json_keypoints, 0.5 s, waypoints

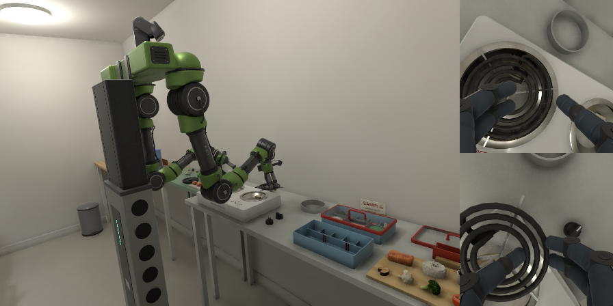R 549 -167 993, 11 -13 -98, -47 -88 6, 21, tips 0 -20 144, 12 18 146, -12 19 146. L 522 140 1022, 46 -8 -88, 33 -91 26, 46, tips 0 32 146, 12 -31 146, -12 -31 146. Base. Camera -403 -1064 1429, 60 78 -18, 78 -62 -9
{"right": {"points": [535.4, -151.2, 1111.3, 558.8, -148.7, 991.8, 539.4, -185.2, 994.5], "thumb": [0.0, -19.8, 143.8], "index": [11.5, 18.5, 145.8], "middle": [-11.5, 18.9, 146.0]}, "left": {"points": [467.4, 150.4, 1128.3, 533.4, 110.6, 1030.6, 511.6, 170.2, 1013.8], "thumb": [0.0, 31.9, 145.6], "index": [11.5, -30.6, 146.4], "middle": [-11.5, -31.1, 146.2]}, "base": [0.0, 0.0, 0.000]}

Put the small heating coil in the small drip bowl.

{"right": {"points": [482.7, -83.6, 1087.7, 502.1, -87.4, 968.6, 488.8, -110.6, 970.2], "thumb": [0.0, 8.5, 129.6], "index": [11.5, -4.1, 136.3], "middle": [-11.5, -4.7, 136.2]}, "left": {"points": [467.6, 149.9, 1128.5, 533.4, 110.5, 1030.6, 511.8, 169.7, 1013.9], "thumb": [0.0, 31.8, 144.8], "index": [11.5, -31.0, 146.5], "middle": [-11.5, -31.4, 146.2]}, "base": [0.1, 0.4, 0.000]}
